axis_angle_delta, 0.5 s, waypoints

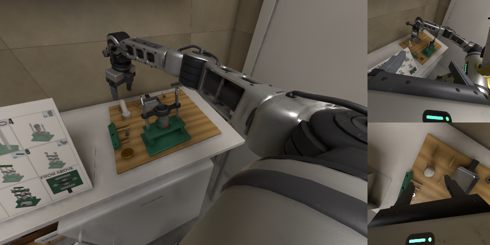R 673 -204 160, 30 14 -94, 42 -91 0, 76. L 357 214 557, 26 -83 -49, -96 -30 0, 110. Base. Head -42 43. Camera 102 -55 466, 54 -49 -68, -67 -74 0

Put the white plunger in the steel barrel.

right position: 0.7 0.5 -1.5; rotation: 0.04 -0.97 -0.24 0.8
left position: 0.0 0.0 0.0; rotation: -0.60 0.14 -0.79 0.1
base: 0.0 0.0 0.0
